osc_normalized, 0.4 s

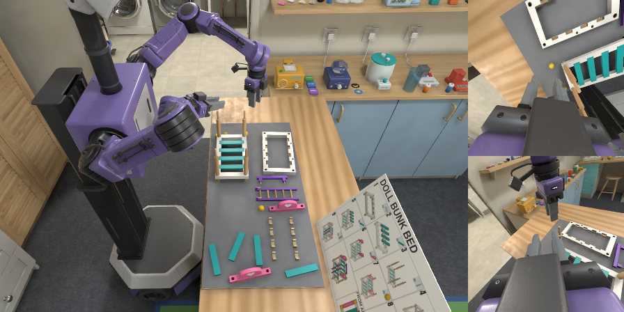R 376 120 250, 73 60 -33, 64 -77 0, 25. L 520 208 189, -1 0 -100, -57 -82 0, 32. Base. Camera 433 -802 926, 0 69 -72, 100 -1 -1

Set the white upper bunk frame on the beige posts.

[0.158, -0.589, 0.001, -0.196, 0.326, -0.204, 0.48, 0.112, -0.333, 0.000, 0.004, 0.003, -0.453, 0.32, 0.000, 0.000, 0.000]
